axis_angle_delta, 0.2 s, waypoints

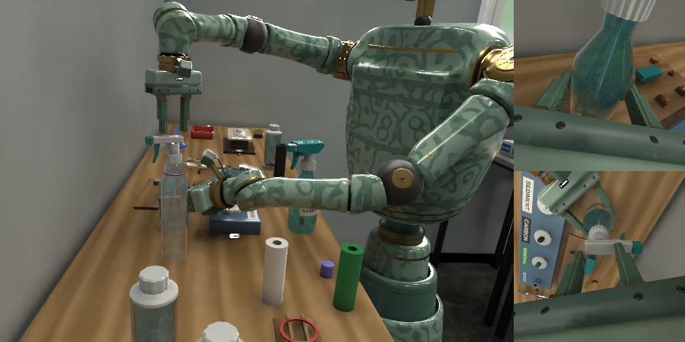R 629 -161 240, 0 -1 -100, 99 14 0, 40. L 625 -157 76, 50 -82 -29, -85 -52 1, 69. Base. Camera 915 664 427, -50 -81 -31, -86 50 7

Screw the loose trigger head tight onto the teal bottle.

right position: -0.1 0.0 0.0; rotation: 0.01 0.02 1.00 30.0
left position: 0.0 0.0 0.0; rotation: 0.09 0.99 0.14 0.3; gripper: 6.4
base: 0.0 0.0 0.0
